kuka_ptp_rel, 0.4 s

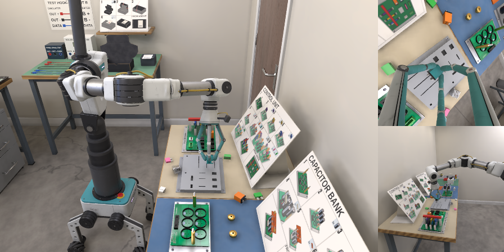R joints 112 38 -115 80 -95 93 11, 624 -306 78, 2 -42 -91, -88 -43 18, 18, tips 0 -22 199, 5 3 196, -16 10 199. Torso joints 285. Base. Camera 651 -1263 799, -10 86 -51, 99 10 -2

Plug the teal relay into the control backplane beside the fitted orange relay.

PTP_REL {A1 -1.94, A2 -2.23, A3 -0.78, A4 -1.20, A5 -0.49, A6 -0.56, A7 4.51}
GRIP(2.7)
